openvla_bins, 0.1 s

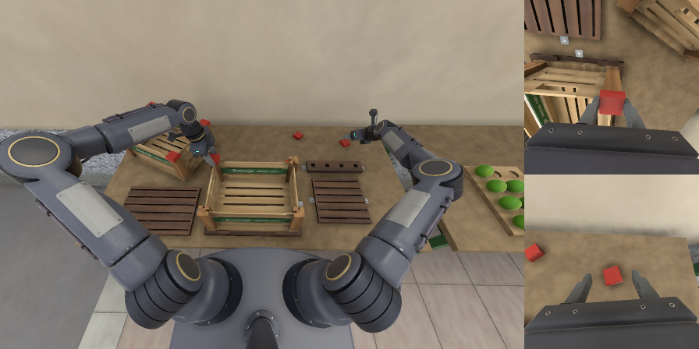R 461 -196 936, -11 -12 99, 99 -13 9, 72. L -196 -66 736, 21 55 81, 1 -83 56, 42. Base. Camera 746, 0 -56 -83

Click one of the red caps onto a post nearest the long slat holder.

127 129 134 128 128 127 167 128 128 128 128 128 128 71 128 128 128
